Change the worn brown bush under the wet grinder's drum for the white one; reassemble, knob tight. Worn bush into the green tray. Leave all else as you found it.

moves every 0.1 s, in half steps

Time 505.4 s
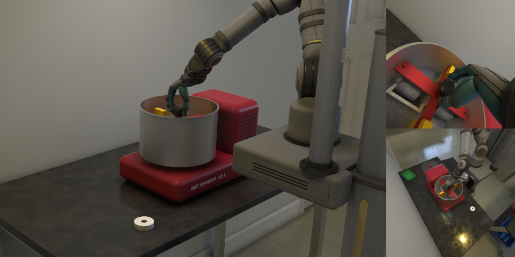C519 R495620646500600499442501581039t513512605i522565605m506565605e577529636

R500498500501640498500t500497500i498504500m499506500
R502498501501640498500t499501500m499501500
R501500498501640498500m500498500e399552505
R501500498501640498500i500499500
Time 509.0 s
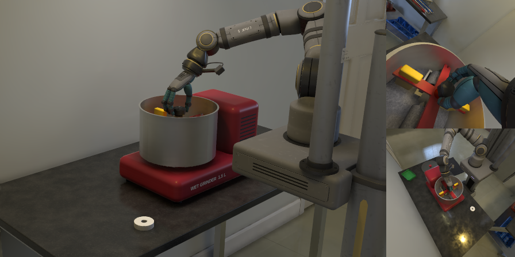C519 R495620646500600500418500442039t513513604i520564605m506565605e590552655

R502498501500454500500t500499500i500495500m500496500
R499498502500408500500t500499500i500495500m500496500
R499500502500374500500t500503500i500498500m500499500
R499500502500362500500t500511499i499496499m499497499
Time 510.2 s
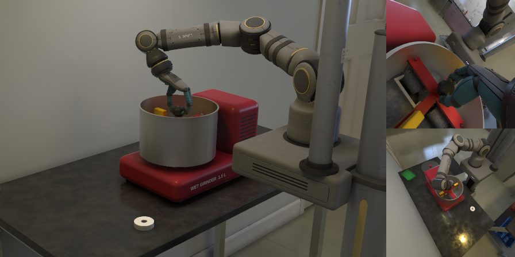C519 R495620646499600499591500458031t513517604i520562605m505561605e547562647

R500500503502360501500e481412440
R500500503500362500500
R500500503500362500500
R499500504500360500500
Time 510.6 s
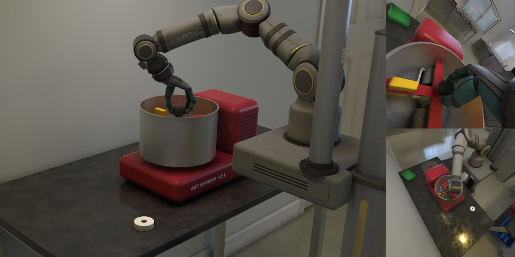C519 R496620646500600499592500538031t512517604i520562605m505561605e546548639

R499500504500360503500
R498500503500360503500
R499500502499360502500
R499500502499360502500
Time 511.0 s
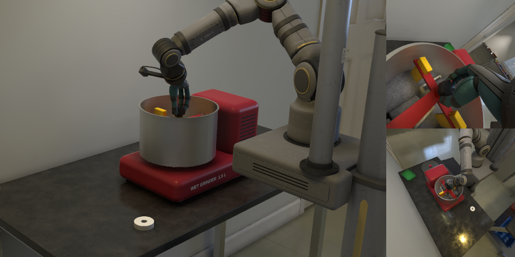C519 R496620646500600500534500594031t511517604i520561605m505561605e557538637

R497500500499360502500e604454502
R497500500499360502500
R498502499499358502500
R498502499499360502500e609500518
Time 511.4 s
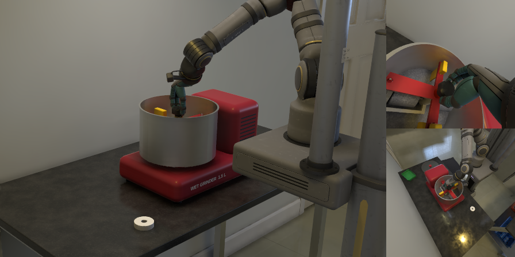C519 R495620646501600500453500588031t511516604i520560605m505560605e575531638

R500502497499370502500t505522495
R500502497497380500500e583540541
R500500497498404503500
R500500497498440503500
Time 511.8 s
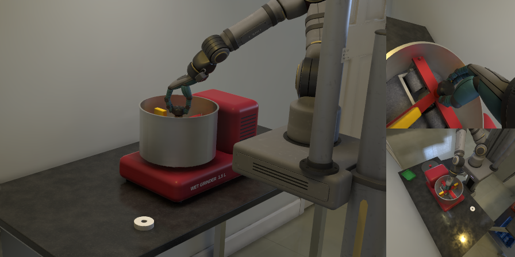C519 R495620647502600501406501535031t513516604i520561605m505560605e589535643

hold
hold
hold
hold
Rt501512498i499493499m500496499
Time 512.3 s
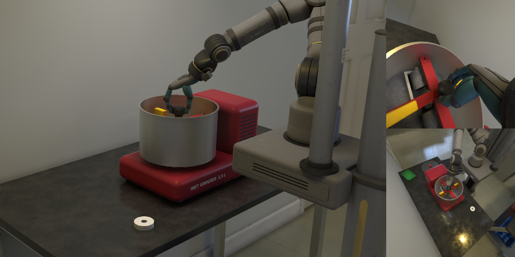C519 R495620647500600501403500524031t513516605i520561605m505560605e592538645

R500498497497508500500t500501500i500499500m500499500
R501500496497538500500t500499500i500501500m500501500
R501500496497572500500t500499500i500502500m500502500e453450455
R500500497500602500500t501498500i500502500m500502500
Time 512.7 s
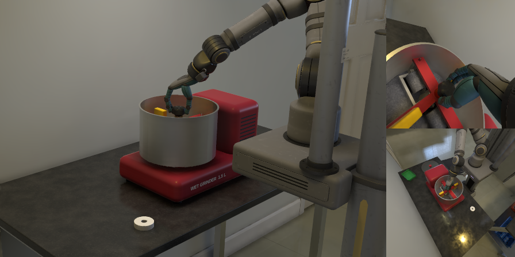C519 R495620646501600499412501548036t513514605i521563605m505563605e588533641

R500498500500622500500t501498500i500503500m500502500
R499498502502632501500t500496500i500505500m500505500e405490475
R500498500502638501500m500505500
R500498500502640501500m500504500
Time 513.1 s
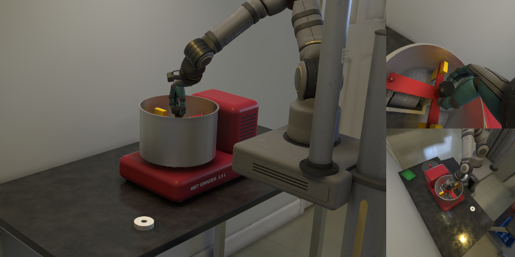C519 R495620646500600499471501596044t513511605i521568605m505568605e573530636

R501500498500640500500t500499500m500501500
R501500498501640498500e401552506
R503502500500640497500
R503502500500640497500
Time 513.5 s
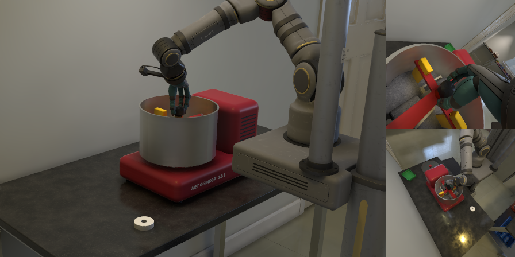C519 R495619646499600500552501585045t513510605i521568605m505568605e555538637

R503500500498638499500
R501500498500638500500
R500500500500638500500
R500500503501638498500
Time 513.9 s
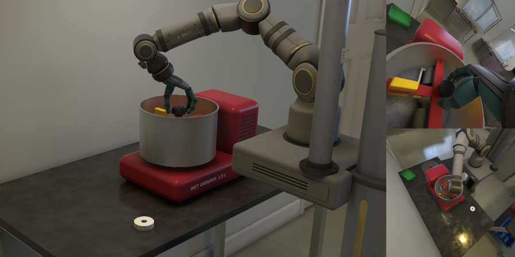C519 R495620646499600500598501518045t513510605i521568605m505568605e545548637

R500500503498638499500
R502500501498638499500
R502500501500638500500
R502498501500638500500e555514551
